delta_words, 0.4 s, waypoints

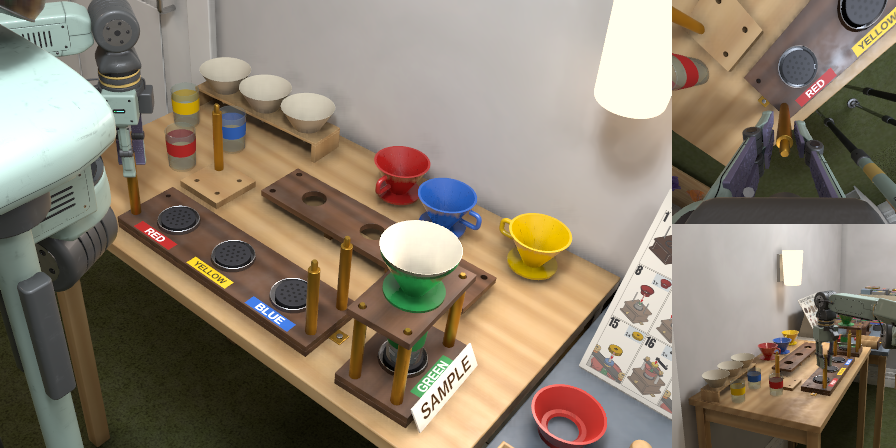R -299 772 1108, 0 100 0, 9 0 -100, 26. Base. Camera 906, 4 62 78, 100 -6 0

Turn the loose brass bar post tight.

R right 0 tipaway 0 close 26 B500500500
